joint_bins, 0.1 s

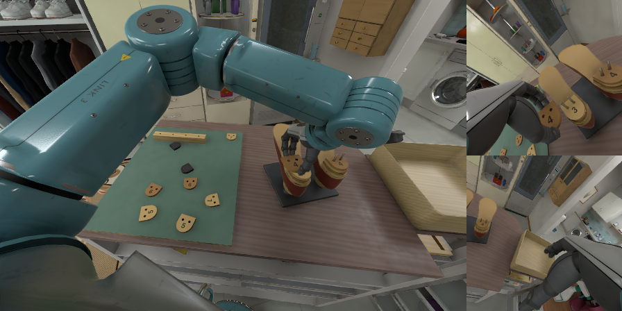R joints 144 75 -95 108 94 -94 34, 420 -379 403, 0 0 -100, 100 0 0, 96, tips 15 -12 123, 21 106 124, 4 106 125. L joints 114 7 -101 100 78 -103 129, 466 29 204, 0 0 -100, -77 -63 0, 48, tips 15 -14 124, 24 -76 125, 7 -77 125. Torso joints 334. Base. Head 27 45. Camera 132 36 513, 64 32 -70, 45 -89 0

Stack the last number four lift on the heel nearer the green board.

128 128 128 128 128 128 128 255 128 128 128 128 128 128 128 128 128 127 124 128 119 128 128 126 88 128 128 128 128 128 128 128 128 128 128 128 128 128 128 128
